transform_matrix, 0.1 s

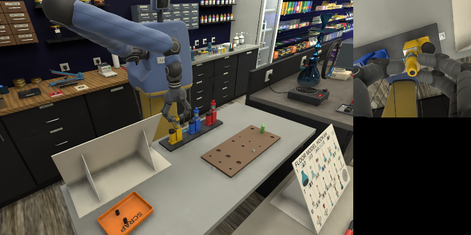R 572 -166 145, 0 0 -100, -13 -99 0, 17, tips 0 -23 158, 15 17 160, -15 17 160. Base. Camera 1379 -538 640, -80 37 -48, 44 89 -5
matrix: 0.991 -0.130 -0.005 0.572 -0.130 -0.991 0.000 -0.166 -0.005 0.001 -1.000 0.145; gripper: 0.017; thumb: 0.000 -0.023 0.158; index: 0.015 0.017 0.160; middle: -0.015 0.017 0.160
base: 0.000 0.000 0.000

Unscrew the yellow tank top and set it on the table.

matrix: 0.992 -0.130 -0.006 0.571 -0.130 -0.992 0.001 -0.166 -0.006 0.000 -1.000 0.148; gripper: 0.003; thumb: 0.000 -0.019 0.156; index: 0.015 0.014 0.158; middle: -0.015 0.014 0.158
